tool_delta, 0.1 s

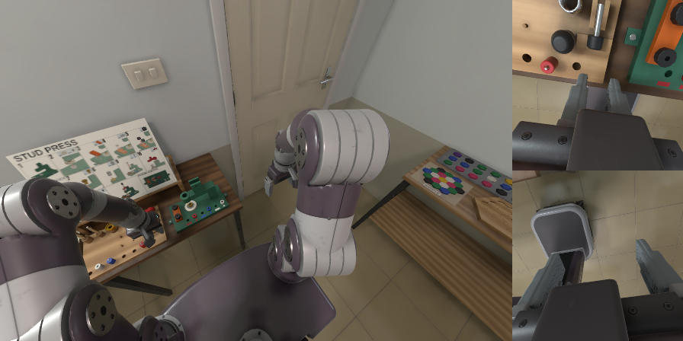R 91 543 369, 0 100 0, 86 0 52, 94. L -397 680 241, -4 100 8, 86 0 52, 27. Base. Camera 738, 0 77 64, 100 0 0

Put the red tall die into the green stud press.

R500500500500500500500 L497450500501500500500 B500500500
